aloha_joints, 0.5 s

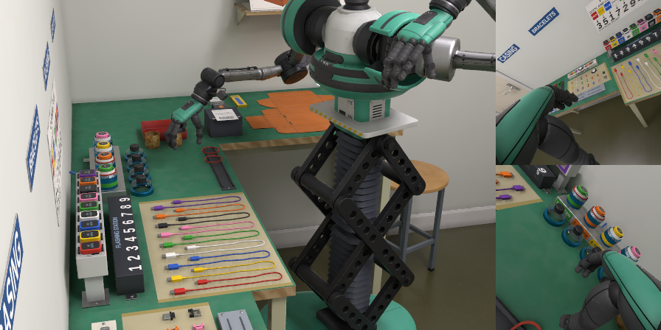R joints -25 43 14 124 37 -60 13, 382 -354 875, 0 -1 -100, 100 3 0, 71, tips 15 4 125, 24 90 125, 6 90 125, -10 41 66, -21 39 60. L joints 97 123 -49 119 111 -92 3, 236 476 1279, 0 0 -100, -100 0 0, 96, tips 15 12 123, 21 -106 124, 4 -106 125, -13 -107 122, -28 -104 102. Torso joints 329. Base. Camera 1121 1455 1634, -43 -81 -39, -88 47 0
[1.686, 2.152, -0.861, 2.080, 1.939, -1.599, 0.045, 1.00, 0.015, 0.012, 0.123, 0.021, -0.106, 0.124, 0.004, -0.106, 0.125, -0.013, -0.107, 0.122, -0.028, -0.104, 0.102, -0.431, 0.758, 0.251, 2.160, 0.644, -1.054, 0.231, 0.74, 0.015, 0.004, 0.125, 0.024, 0.090, 0.125, 0.006, 0.090, 0.125, -0.010, 0.041, 0.066, -0.021, 0.039, 0.060, 0.329, 0.000, 0.000, 0.000]

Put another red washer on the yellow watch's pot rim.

[1.685, 2.151, -0.860, 2.080, 1.938, -1.599, 0.046, 1.00, 0.015, 0.012, 0.123, 0.021, -0.106, 0.124, 0.004, -0.106, 0.125, -0.013, -0.107, 0.122, -0.028, -0.104, 0.102, -0.771, 0.585, 0.332, 2.320, 0.506, -0.913, 0.214, 0.74, 0.015, 0.003, 0.125, 0.024, 0.090, 0.125, 0.006, 0.090, 0.125, -0.010, 0.041, 0.065, -0.021, 0.039, 0.060, 0.329, 0.000, 0.000, 0.000]
